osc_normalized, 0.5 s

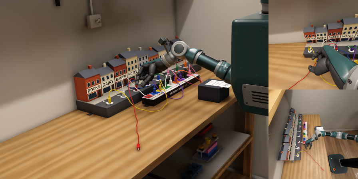R 653 -217 147, 12 71 -70, 99 -17 -1, 13, tips 15 27 125, 15 66 125, 7 43 75, -10 40 66, -22 39 60. Base. Camera -161 753 550, 63 -71 -32, -77 -64 -8

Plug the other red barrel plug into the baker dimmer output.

[-0.446, 0.544, -0.134, -0.010, -0.007, 0.436, 0.74, 0.000, 0.000, 0.000, 0.000, 0.000, 0.000, 0.000, 0.000, 0.000, 0.000, 0.000, 0.000, 0.000, 0.000, 0.000, 0.000, 0.000, 0.000]
